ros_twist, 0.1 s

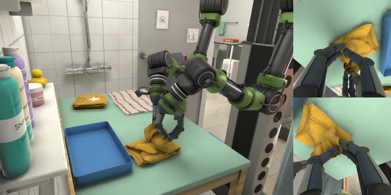R 552 78 881, -1 5 -100, -55 -83 -4, 0, tips 0 -14 143, 12 1 146, -12 2 146. L 559 178 882, 0 -5 -100, 91 -42 3, 0, tips 0 9 144, 12 -3 146, -12 -4 147. Base. Camera 895 693 1238, -41 -85 -34, -91 42 3

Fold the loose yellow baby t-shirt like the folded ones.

right_twist: {linear: {x: 0.056, y: 0.001, z: -0.061}, angular: {x: 0.00, y: 0.00, z: 0.00}}
right_gripper: {position: 0.000}
right_thumb: {thumb_x: 0.000, thumb_y: 0.000, thumb_z: 0.000}
right_index: {index_x: 0.000, index_y: 0.000, index_z: 0.000}
right_middle: {middle_x: 0.000, middle_y: 0.000, middle_z: 0.000}
left_twist: {linear: {x: 0.067, y: 0.007, z: -0.060}, angular: {x: 0.00, y: 0.00, z: 0.00}}
left_gripper: {position: 0.000}
left_thumb: {thumb_x: 0.000, thumb_y: 0.000, thumb_z: 0.000}
left_index: {index_x: 0.000, index_y: 0.000, index_z: 0.000}
left_middle: {middle_x: 0.000, middle_y: 0.000, middle_z: 0.000}
cmd_vel: {linear: {x: 0.000, y: 0.000}, angular: {z: 0.00}}
